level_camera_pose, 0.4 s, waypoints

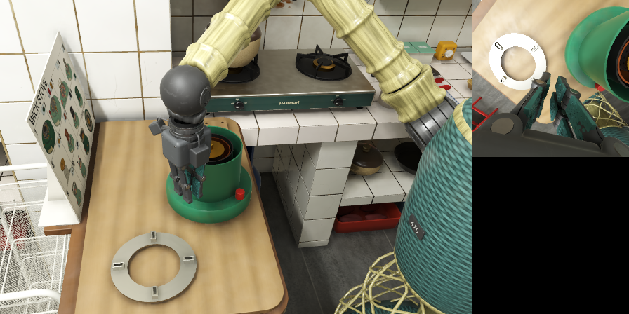R -61 623 657, 1 100 0, 75 -1 66, 12. Camera 800, 4 63 78, 100 -6 0
R485656414501600500575499566012

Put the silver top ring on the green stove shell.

R481681407500600500572500569012
